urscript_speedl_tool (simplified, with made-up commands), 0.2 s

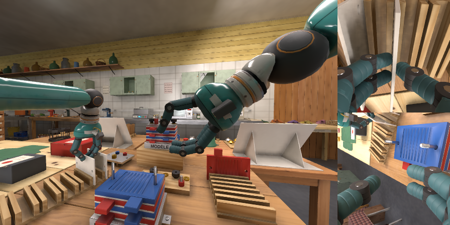R 3 58 244, -76 57 31, 61 79 4, 30, tips 0 -24 145, 12 23 147, -12 23 147. L -332 186 446, -23 96 15, -51 2 -86, 2, tips 0 10 146, 12 -9 147, -12 -9 147. Base. Head 1 1. Camera 294, 0 3 100, 100 0 0

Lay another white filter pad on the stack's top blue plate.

right: speedl(in_tool([0.124, -0.100, -0.142, -0.91, -0.08, -0.22]), a=5)
right: rq_move(195)
right: set_thumb([0.000, 0.000, 0.000])
right: set_index([0.000, 0.000, 0.000])
right: set_middle([0.000, 0.000, 0.000])
left: speedl(in_tool([-0.002, 0.000, -0.005, 0.00, 0.00, 0.00]), a=5)
left: rq_move(255)
left: set_thumb([0.000, -0.010, -0.013])
left: set_index([0.000, 0.000, -0.008])
left: set_middle([0.000, 0.004, -0.008])
set_base([0.000, 0.000, 0.00])
set_head([0.00, 0.00])
